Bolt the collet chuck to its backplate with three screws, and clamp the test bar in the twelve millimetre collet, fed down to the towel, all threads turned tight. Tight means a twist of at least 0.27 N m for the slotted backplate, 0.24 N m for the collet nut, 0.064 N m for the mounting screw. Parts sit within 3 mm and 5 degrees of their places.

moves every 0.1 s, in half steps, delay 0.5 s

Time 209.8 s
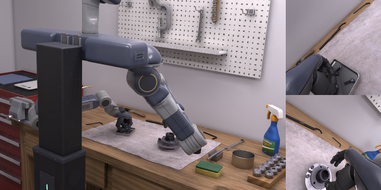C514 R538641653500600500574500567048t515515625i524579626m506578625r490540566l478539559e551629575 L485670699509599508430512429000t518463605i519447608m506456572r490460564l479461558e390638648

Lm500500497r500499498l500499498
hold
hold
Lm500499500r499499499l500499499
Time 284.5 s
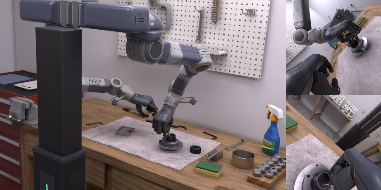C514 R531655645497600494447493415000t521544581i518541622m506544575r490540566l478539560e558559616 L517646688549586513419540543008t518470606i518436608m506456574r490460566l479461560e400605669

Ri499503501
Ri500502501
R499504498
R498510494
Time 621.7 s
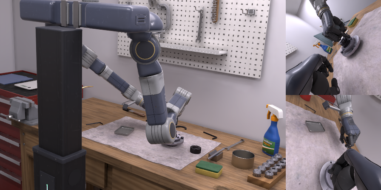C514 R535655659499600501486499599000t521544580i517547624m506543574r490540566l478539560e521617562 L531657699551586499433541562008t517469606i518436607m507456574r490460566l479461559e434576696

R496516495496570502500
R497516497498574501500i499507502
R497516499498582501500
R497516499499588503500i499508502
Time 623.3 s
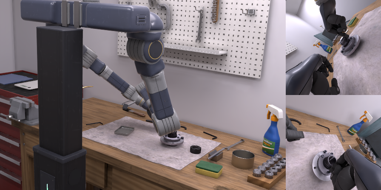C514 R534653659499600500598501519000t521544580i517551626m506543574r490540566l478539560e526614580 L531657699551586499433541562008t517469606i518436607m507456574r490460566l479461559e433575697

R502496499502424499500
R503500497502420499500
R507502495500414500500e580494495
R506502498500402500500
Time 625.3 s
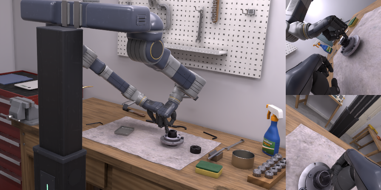C514 R534653661501600500434500425000t521544580i517547624m506543574r490540566l478539560e551584609 L531657699551586499433541562008t517469606i518436607m507456574r490460566l479461559e433575697

Re501486508
Re506480509
Re506482509
R500504494
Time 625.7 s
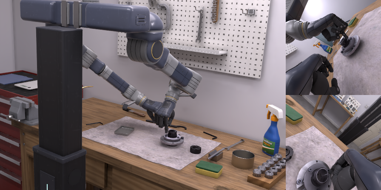C514 R534653661500600500446500416000t521544580i517547624m506543574r490540566l478539560e548582614 L531657699551586499433541562008t517469606i518436607m507456574r490460566l479461559e433575697

R501512493
R500514494
R498510496
R498512496
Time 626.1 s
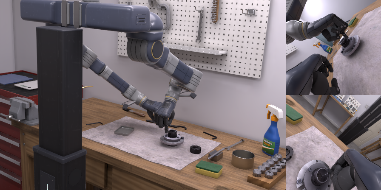C514 R534653661501600500446500416000t521544580i517547624m506543574r490540566l478539560e549579614 L531657699551586499433541562008t517469606i518436607m507456574r490460566l479461559e433575697

R501516493500504500500
R503516492500540500500
R508516493500586500500i499503501e532526442
R509516490500610500500i499507502e539540411
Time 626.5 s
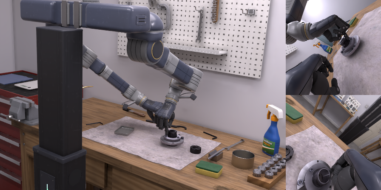C514 R534654661500600500446500416000t521544580i518546624m506543574r490540566l478539560e549579615 L531657699551586499433541562008t517469606i518436607m507456574r490460566l479461559e433575697

R509516490500616500500
R506516489500616500500i499508503
R506516487500618500500i498509503
R504518488500618500500e477564373
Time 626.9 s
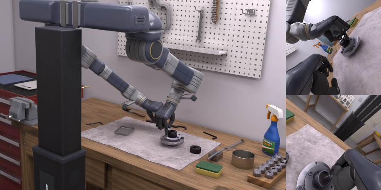C514 R534655660500600500430500429000t521544580i518543623m506543574r490540566l478539560e550580612 L531657699552586499433541562008t517469606i518436607m507456574r490460566l479461559e433576697

R500518489499616498500i499507502
R498520490497616499500i499508502
R498520490498616501500i499507502
R497518493500610500500
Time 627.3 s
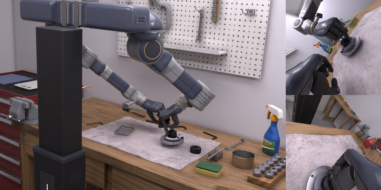C514 R535655660500600500402500519000t521544580i518545624m506543574r490540566l478539560e557594583 L531657699551586499433541562008t517469606i518436607m507456574r490460566l479461559e434576696

R496518495499604498500i498509503
R496518495497602499500e351552494
R496518495497600499500i498510504e354536512
R497516497497598499500i498511504e379520526
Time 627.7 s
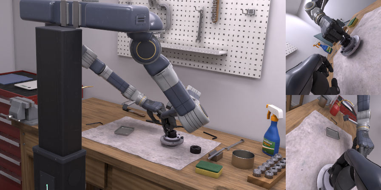C514 R535655659500600500443500582000t521544580i518545623m506543574r490540566l478539560e549603565 L531657699551586499433541562008t517469606i518436607m507456574r490460566l479461559e434576696

R497514499497604499500
R497516499498610501500i498510504
R497518499498614501500i498511504e346472599
R496516500496616500500i498513504e364452618
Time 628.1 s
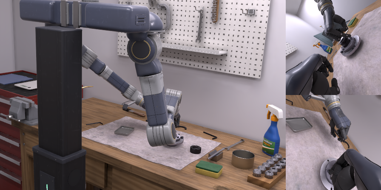C514 R535655658499600501519499598000t521544580i518544622m506543574r490540566l478539560e521616557 L531657699551586499433541562008t517469606i518436607m507456574r490460566l479461559e434576696

R494516502496616500500i498515505e403440628
R497512503497608499500i497515505e444438622
R500498500499568498500i497515505
R503488497497516499500i498514504
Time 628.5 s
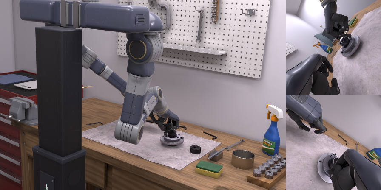C514 R534655658499600501589501546000t521544580i518541622m506543574r490540566l478539560e484616572 L531657699551586499433541562008t517469606i518436607m507456574r490460566l479461559e434576696

R503490492497456499500i498512502
R502496488500410500500i500499500e537552401
R502496488502390499500i500499500e573560382
R503496492502386499500i500498500e607552387
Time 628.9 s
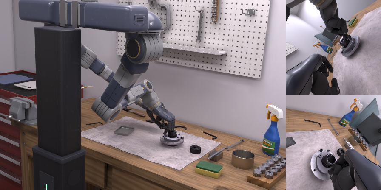C514 R533655659499600501598501479000t521544580i518546624m506543574r490540566l478539560e471606592 L531657699552586499433541562008t517469606i518436607m507456574r490460566l479461559e434576696

R505498496500388500500i501494498
R506500498501392502500
R504500498501396502500
R506498498501400502500i500497499e599494473
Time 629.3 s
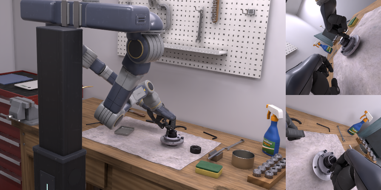C514 R534654659499600500598501521000t521544580i516555626m506543574r490540566l478539560e473610584 L531657699551586499433541562008t517469606i518436607m507456574r490460566l479461559e433575697

R503498497501398502500e585488498
R499498498501394502500e614476510
R503500501502390504500
R505500502500388504500
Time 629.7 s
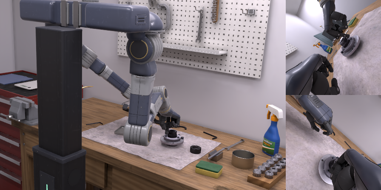C514 R535653658501600499541501591000t521544580i517549625m506543574r490540566l478539560e508618560 L532657699551586499433541562008t517469606i518436607m507456574r490460566l479461559e434576696

R507500501499386503500
R503498503501386502500
R499498503501386502500
R495498504499386503500
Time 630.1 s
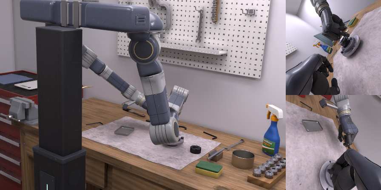C514 R535653658501600499472501596000t521544580i517547624m506543574r490540566l478539560e524616560 L531657699551586499433541562008t517469606i518436607m507456574r490460566l479461559e433575697

R495498504499384503500e515430628
R495498504501384502500
R494498502500386500500e476440616
R492498501500386500500
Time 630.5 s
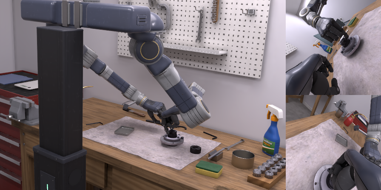C514 R536653659501600500409501541000t521544580i517547624m506543574r490540566l478539560e551602573 L532657699551586499433541562008t517469606i518436607m507456574r490460566l479461559e433576697

R492498501500408500500
R495498498500454500500
hold
hold
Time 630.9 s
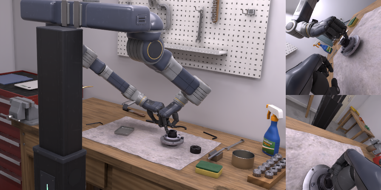C514 R535653661500600500411500455000t521544580i517547624m506543574r490540566l478539560e555588599 L531657699551586499433541562008t517469606i518436607m507456574r490460566l479461559e433575697

hold
hold
hold
hold
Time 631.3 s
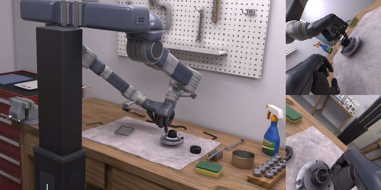C514 R534653661500600500446500416000t521544580i517547624m506543574r490540566l478539560e549581614 L531657699551586499433541562008t517469606i518436607m507456574r490460566l479461559e433575697

Re490508502
R498500496
R498504496e488510503
R498510496e490506506
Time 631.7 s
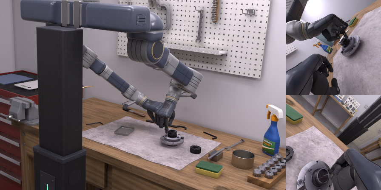C514 R534653661500600500446500416000t521544580i517547624m506543574r490540566l478539560e549581614 L531657699551586499433541562008t517469606i518436607m507456574r490460566l479461559e433575697

R496514495499500498500e493500505
R497510497
R498512496
R502516495i500501500
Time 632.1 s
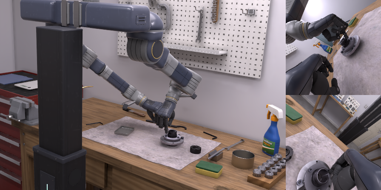C514 R534653661500600500446500416000t521544580i517547624m506543574r490540566l478539560e548582613 L531657699551586499433541562008t517469606i518436607m507456574r490460566l479461559e433575697

R504518494502526499500i500502501
R508516493502572499500
R512516493500604500500i499504502
R511516491500616500500i499506503
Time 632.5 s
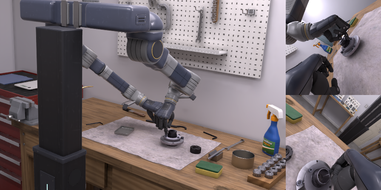C514 R534655661501600499446500416000t521544580i518544623m506543574r490540566l478539560e547583614 L531657699551586499433541562008t517469606i518436607m507456574r490460566l479461559e433575697

R511516489500618500500i499507503
R508516488500618500500i498508503
R504518488500618500500i498508503
R499518487500616500500i498509503e436570390
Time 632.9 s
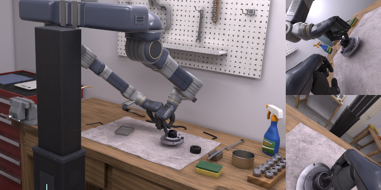C514 R533655660501600500420501440000t521544580i519541622m506543574r490540566l478539560e549586609 L531657699552586499433541562008t517469606i518436607m507456574r490460566l479461559e434576696

R497518488498616501500i498510503e411566404
R498518490498616501500i498511503
R495518493500616500500
R494516496500616500500
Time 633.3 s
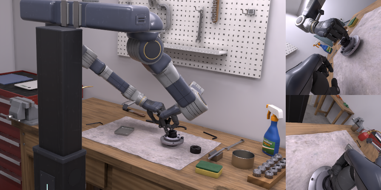C514 R535655660501600500403501523000t521544580i518543623m506543574r490540566l478539560e551599586 L531657699551586499433541562008t517469606i518436607m507456574r490460566l479461559e434576697

R495516498498610501500i498513504
R495516498498596501500i498514504
R493516499497586499500i498512503
R493516499497580499500i497514504
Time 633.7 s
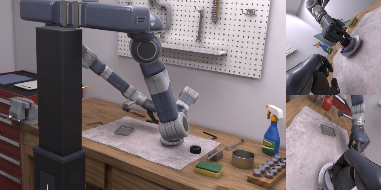C514 R535655659500600500456500590000t521544580i518544623m506543574r490540566l478539560e533613565 L531657699551586499433541562008t517469606i518436607m507456574r490460566l479461559e434576697

R495518498498574501500
R497518499498570501500
R497518499498574501500i497515504
R497518499498580501500i497516504
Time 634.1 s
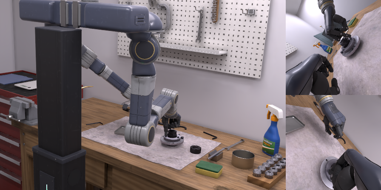C514 R535655658499600500532500595000t521544580i518544623m506543574r490540566l478539560e503619562 L531657699551586499433541562008t517469606i518436607m507456574r490460566l479461559e434576696

R498518501498586501500i497517504
R499518503496596500500i497518504
R499516503496606502500i497517504
R498504501498580501500
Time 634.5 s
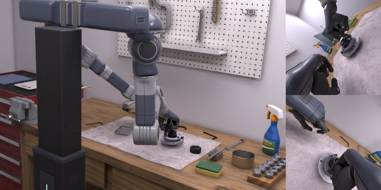C514 R534655658499600501582500557000t521544580i518544623m506543574r490540566l478539560e514618565 L531657699551586499433541562008t517469606i518436607m507456574r490460566l479461559e434576696

R497490497498534501500i497517504
R501488493498474501500i497517503
R503492490500420500500i500502501e503518423
R502496488500400500500i501496499
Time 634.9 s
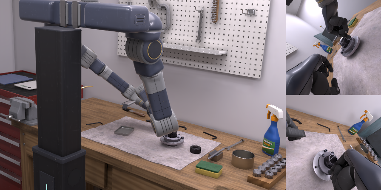C514 R534655659500600501600500500000t521544580i518544623m506543574r490540566l478539560e525615580 L531657699551586499433541562008t517469606i518436607m507456574r490460566l479461559e434576696

R501498491500404500500i501494498
R500500496500412500500i501495499
R500500500502418499500i500496499
R501500502502424499500i500496499
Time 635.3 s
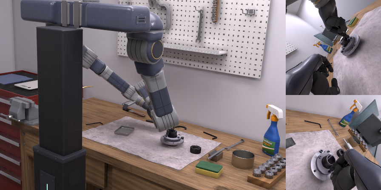C514 R534654659499600500600501494000t521544580i516557627m506543574r490540566l478539560e526613587 L532657700551586499433541562008t517469606i518436607m507456574r490460566l479461559e434576697

R503498501502428499500i500498499
R504500498502426499500
R505500496502420499500
R505500496500414500500e574496496
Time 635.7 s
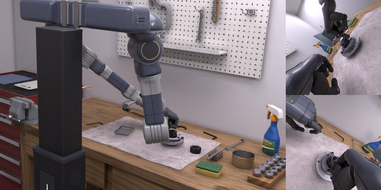C514 R534653658499600499575501566000t521544580i517550625m506543574r490540566l478539560e511619563 L531657699551586499433541562008t517469606i518436607m507456574r490460566l479461559e434575697

R506500498500404500500i500502501
R503504497500394500500
R504502498500388500500
R503500501498384501500
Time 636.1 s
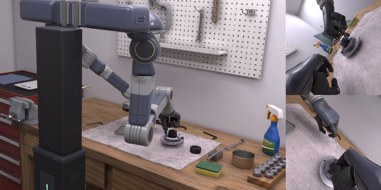C514 R534653658499600500534501594000t521544580i518546624m506543574r490540566l478539560e502619562 L531657699551586499433541562008t517469606i518436607m507456574r490460566l479461559e434575697

R502498504498384501500
R500496504501384502500
R498496505501384502500
R495496504500384500500e537424623
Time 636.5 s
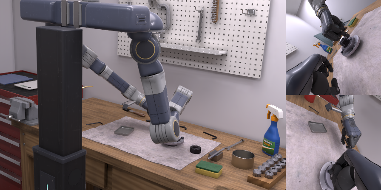C514 R535654659500600500461501592000t521544580i518547624m506543574r490540566l478539560e524616562 L532657699551586499433541562008t517469606i518436607m507456574r490460566l479461559e434575696

R493498505500384500500
R495498504500386500500e488434619
R493498503500386500500
R492496501500394500500
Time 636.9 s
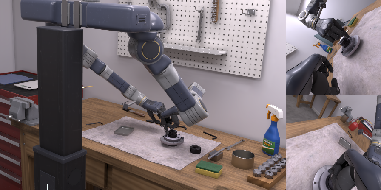C514 R536654659500600499404501528000t521544580i518548624m506543574r490540566l478539560e550602577 L532657699551586499433541562008t517469606i518436607m507456574r490460566l479461559e434575697

R493496499500434500500
R497498497500476500500
hold
hold
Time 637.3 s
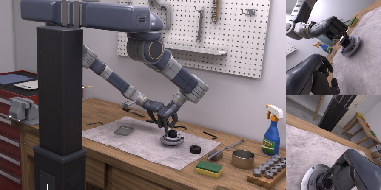C514 R535654661501600500417501444000t521544580i518548625m506543574r490540566l478539560e553587603 L531657699551586499433541562008t517469606i518436607m507456574r490460566l479461559e433575697

hold
hold
hold
hold
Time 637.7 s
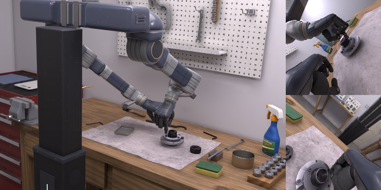C514 R534653661500600500447500415000t521544580i518548625m506543574r490540566l478539560e548582614 L531657699551586499433541562008t517469606i518436607m507456574r490460566l479461559e433575697

Re490510502
R500500496
R498508496
R499512498
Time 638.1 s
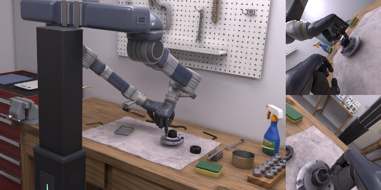C514 R534653661500600500447500415000t521544580i518548625m506543574r490540566l478539560e548582614 L531657699551586499433541562008t517469606i518436607m507456574r490460566l479461559e433575697

R497510499
R498508496
R501514493
R505516491500512500500i499502500
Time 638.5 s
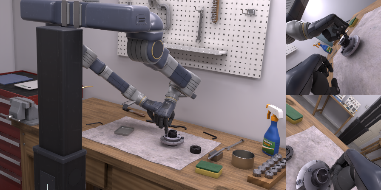C514 R534653661500600500447500415000t521544580i518548625m506543574r490540566l478539560e547583613 L531657699551586499433541562008t517469606i518436607m507456574r490460566l479461559e433575697

R508516493500554500500i499503501
R510516492500596500500i499503501
R511516489500614500500
R509516490500616500500i499505502
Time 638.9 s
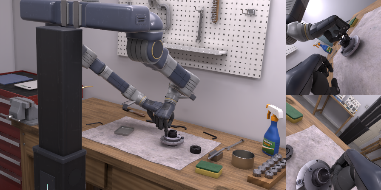C514 R534655661500600500447500416000t521544580i518546624m506543574r490540566l478539560e546584614 L531657699551586499433541562008t517469606i518436607m507456574r490460566l479461559e433575697

R506516489499616498500i499506502
R504516490499618498500i499506502
R503516490498618501500
R500516489498618501500i499506502
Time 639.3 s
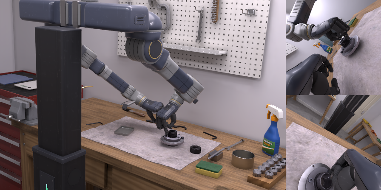C514 R534655661500600500413500451000t521544580i518544623m506543574r490540566l478539560e549588606 L531657699552586499433541562008t517469606i518436607m507456574r490460566l479461559e434576696

R498518490498616501500i498507502
R497516493498616501500i498507502
R497516493497616499500i498508502
R496516495497614499500
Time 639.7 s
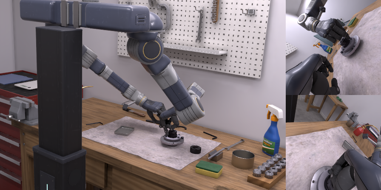C514 R535655660500600500407500536000t521544580i518545624m506543574r490540566l478539560e548602582 L531657699551586499433541562008t517469606i518436607m507456574r490460566l479461559e434576696

R496516495498602501500
R496516495498588501500
R496516495498582501500i498508503
R496516495498580501500
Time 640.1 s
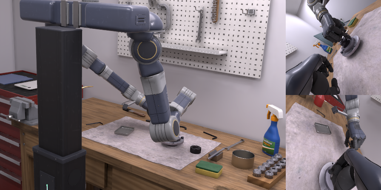C514 R535655659499600500468499595000t521544580i517546624m506543574r490540566l478539560e525616565 L531657699551586499433541562008t517469606i518436607m507456574r490460566l479461559e434576696

R496516495496578502500i498509503
R496518495496580502500i498510503
R497518497498584501500
R497518499498586501500i498509502
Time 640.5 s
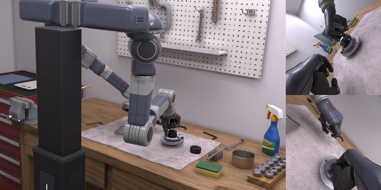C514 R535655659499600501540500591000t521544580i518546624m506543574r490540566l478539560e501619562 L531657699551586499433541562008t517469606i518436607m507456574r490460566l479461559e434576696

R498516501498596501500
R498516501498606501500i498508503
R496504500498584501500i498510504
R493490499499538503500i498511504
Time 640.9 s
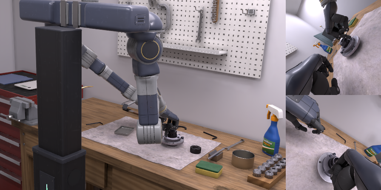C514 R534655659500600501585500553000t521544580i517547624m506543574r490540566l478539560e511619565 L531657699551586499433541562008t517469606i518436607m507456574r490460566l479461559e434576696

R498486496499480503500i498508502e509502485
R504490494500424500500i499507502e503518428
R503498490500400500500i501497499e480526398
R501498491500404500500i501496499e453524400
